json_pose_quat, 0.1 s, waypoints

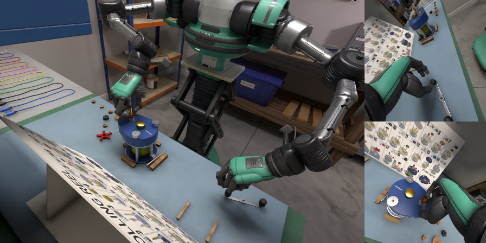R 519 -21 153, 0 11 -99, 100 -1 0, 9, tips 18 30 106, 18 63 108, 6 44 69, -10 41 62, -21 39 56. L 487 350 83, 0 -3 -100, -35 94 -3, 31, tips 15 -24 124, 24 -70 126, 6 -70 125, -10 -40 66, -22 -39 59. Base. Camera 857 358 525, -70 -38 -60, -56 82 12
{"right": {"position": [0.519, -0.021, 0.153], "rotation": [0.040, -0.708, -0.704, -0.038], "gripper": 0.009, "thumb": [0.018, 0.030, 0.106], "index": [0.018, 0.063, 0.108], "middle": [0.006, 0.044, 0.069], "ring": [-0.010, 0.041, 0.062], "little": [-0.021, 0.039, 0.056]}, "left": {"position": [0.487, 0.350, 0.083], "rotation": [0.001, 0.178, -0.984, 0.016], "gripper": 0.031, "thumb": [0.015, -0.024, 0.124], "index": [0.024, -0.070, 0.126], "middle": [0.006, -0.070, 0.125], "ring": [-0.010, -0.040, 0.066], "little": [-0.022, -0.039, 0.059]}, "base": [0.000, 0.000, 0.000]}

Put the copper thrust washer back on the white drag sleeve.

{"right": {"position": [0.519, -0.021, 0.143], "gripper": 0.007, "index": [0.018, 0.062, 0.108]}, "left": {"position": [0.488, 0.350, 0.082], "thumb": [0.015, -0.023, 0.124], "little": [-0.021, -0.039, 0.059]}}
